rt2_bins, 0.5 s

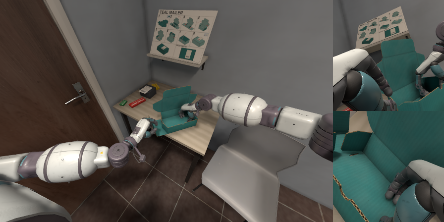R 789 59 802, 0 1 -100, 50 87 1, 38, tips 21 33 151, 29 92 154, 6 90 154. L 577 216 898, 70 -28 -66, -71 -12 -70, 1, tips 22 -43 152, 24 -73 154, 8 -55 93. Base. Head 18 44. Camera 198 25 1427, 69 22 -69, 30 -95 0

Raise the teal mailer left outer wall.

0 128 128 128 128 128 128 157 128 128 128 128 128 128 128 128 128 111 121 96 81 134 184 245 127 129 128 128 126 128 128 128 128 128 128 128 128 128
